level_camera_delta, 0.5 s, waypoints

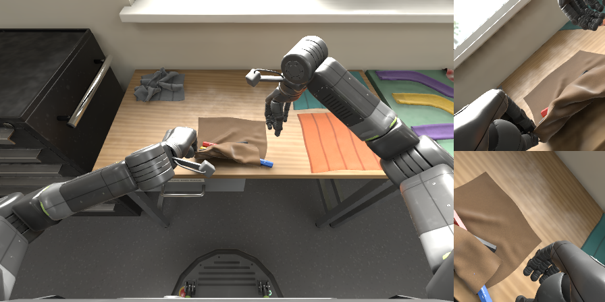R 140 454 388, 8 91 -42, -15 42 89, 29, tips 15 25 125, 21 69 125, 4 69 126, -12 70 122, -27 72 109. L -100 491 330, 4 97 24, -18 24 -95, 0, tips 13 -41 125, 20 -52 126, 3 -48 126, -13 -47 122, -27 -49 109. Base. Head 0 52. Camera 1338, 0 83 56, 100 0 0

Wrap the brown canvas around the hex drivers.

R500500500500500500501t500500500i500500500m500500500r499500500 L500502494503500500500t504476490i500516494m501508496r500500500l500500500 B500500500 E499500
